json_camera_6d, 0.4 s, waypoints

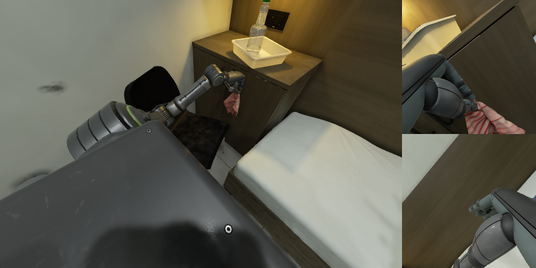R 805 317 310, 0 -78 62, 99 -8 -10, 114, tips 18 -13 147, 25 124 148, 5 125 149, -15 125 145, -33 123 122. L 227 -259 812, 32 37 87, -74 67 -1, 0, tips 17 -47 149, 19 -63 150, 8 -54 74, -12 -51 67, -26 -49 60. Camera 1202, 0 -61 -79
{"right": {"position": [0.805, 0.317, 0.310], "rotation": [-0.130, -0.614, -0.779, 0.991, -0.084, -0.100], "gripper": 0.114, "thumb": [0.018, -0.013, 0.147], "index": [0.025, 0.124, 0.148], "middle": [0.005, 0.125, 0.149], "ring": [-0.015, 0.125, 0.145], "little": [-0.033, 0.123, 0.122]}, "left": {"position": [0.227, -0.259, 0.812], "rotation": [0.589, 0.643, -0.489, -0.741, 0.672, -0.009], "gripper": 0.000, "thumb": [0.017, -0.047, 0.149], "index": [0.019, -0.063, 0.150], "middle": [0.008, -0.054, 0.074], "ring": [-0.012, -0.051, 0.067], "little": [-0.026, -0.049, 0.060]}}

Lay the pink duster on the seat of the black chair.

{"right": {"position": [0.805, 0.317, 0.310], "rotation": [-0.132, -0.613, -0.779, 0.991, -0.085, -0.101], "gripper": 0.114, "thumb": [0.018, -0.013, 0.147], "index": [0.025, 0.124, 0.148], "middle": [0.005, 0.125, 0.149], "ring": [-0.015, 0.125, 0.145], "little": [-0.033, 0.123, 0.122]}, "left": {"position": [0.271, -0.190, 0.872], "rotation": [0.438, 0.712, -0.549, -0.830, 0.555, 0.058], "gripper": 0.000, "thumb": [0.022, -0.084, 0.132], "index": [0.027, -0.026, 0.131], "middle": [0.008, -0.053, 0.075], "ring": [-0.012, -0.051, 0.067], "little": [-0.025, -0.049, 0.061]}}
